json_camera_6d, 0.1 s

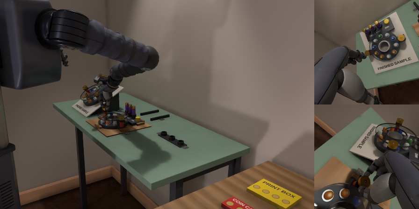R -268 14 1522, -1 96 28, -65 -22 73, 10, tips 14 29 124, 15 65 125, 7 43 69, -10 40 62, -21 40 56. L -522 -203 1534, -1 96 29, -66 22 -72, 96, tips 15 12 123, 21 -106 124, 4 -106 125, -13 -107 122, -28 -104 102. Base. Camera 526, 1 -96 -29
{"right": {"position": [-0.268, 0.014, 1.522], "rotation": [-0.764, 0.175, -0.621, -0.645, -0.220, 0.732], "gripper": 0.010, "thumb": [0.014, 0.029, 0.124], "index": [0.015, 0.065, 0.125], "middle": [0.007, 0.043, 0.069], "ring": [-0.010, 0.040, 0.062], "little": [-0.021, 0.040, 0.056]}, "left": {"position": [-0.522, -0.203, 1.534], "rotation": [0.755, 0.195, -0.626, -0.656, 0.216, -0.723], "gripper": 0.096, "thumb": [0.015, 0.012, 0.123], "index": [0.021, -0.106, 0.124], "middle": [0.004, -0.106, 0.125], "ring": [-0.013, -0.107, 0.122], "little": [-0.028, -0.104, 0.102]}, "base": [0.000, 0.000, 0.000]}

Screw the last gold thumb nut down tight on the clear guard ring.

{"right": {"position": [-0.267, 0.014, 1.521], "rotation": [-0.906, 0.118, -0.406, -0.423, -0.259, 0.868], "gripper": 0.000, "thumb": [0.017, 0.048, 0.117], "index": [0.018, 0.044, 0.117], "middle": [0.007, 0.043, 0.066], "ring": [-0.010, 0.041, 0.059], "little": [-0.021, 0.040, 0.054]}, "left": {"position": [-0.521, -0.203, 1.533], "rotation": [0.755, 0.196, -0.626, -0.656, 0.217, -0.723], "gripper": 0.096, "thumb": [0.015, 0.012, 0.123], "index": [0.021, -0.106, 0.124], "middle": [0.004, -0.106, 0.125], "ring": [-0.013, -0.107, 0.122], "little": [-0.028, -0.104, 0.102]}, "base": [0.000, 0.000, -0.001]}
